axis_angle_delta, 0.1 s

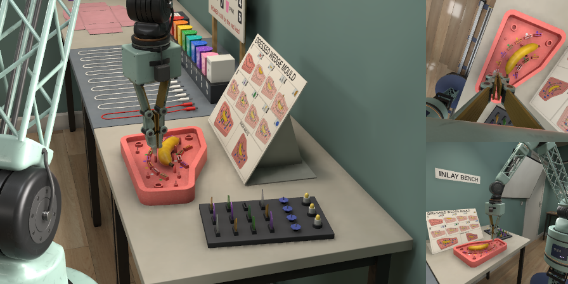R 609 -351 920, 0 0 -100, 28 -96 0, 1. Base. Camera -959 -50 1653, 87 -25 -42, -28 -96 0

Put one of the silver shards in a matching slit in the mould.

position: 0.0 0.0 -0.4; rotation: 0.04 0.97 -0.24 0.1; gripper: 0.0
base: 0.0 0.0 0.0
